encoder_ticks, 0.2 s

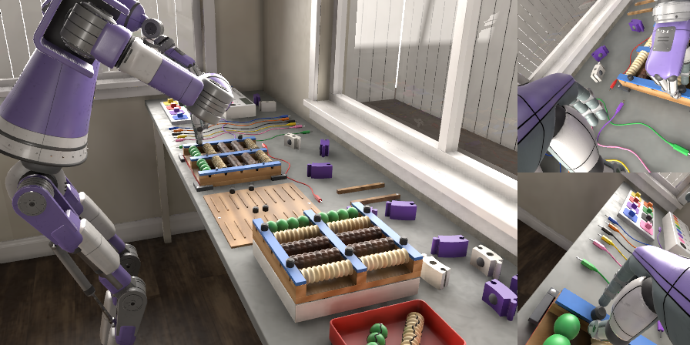R joints 77 7 -89 89 61 -50 -9, 356 184 59, 0 0 -100, 1 100 0, 12, tips 15 28 124, 15 64 126, 6 45 65, -10 42 58. L joints 58 107 -63 126 96 -25 -14, 350 358 196, 0 0 -100, -86 51 0, 61, tips 15 -9 124, 21 -85 125, 4 -85 125, -12 -85 122. Torso joints 467. Base. Camera 41 -1385 611, 29 87 -39, 95 -32 -1
2922,2126,1035,3057,2738,1485,1950,12,15,28,124,15,64,126,6,45,65,-10,42,58,2706,3265,1331,3482,3138,1766,1887,61,15,-9,124,21,-85,125,4,-85,125,-12,-85,122,467,0,0,2048

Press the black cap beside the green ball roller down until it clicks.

2932,2131,1042,3074,2746,1471,1955,15,15,25,124,15,67,126,6,45,68,-10,41,63,2706,3265,1331,3483,3138,1766,1887,61,15,-9,124,21,-85,125,4,-85,125,-12,-84,122,467,0,0,2048
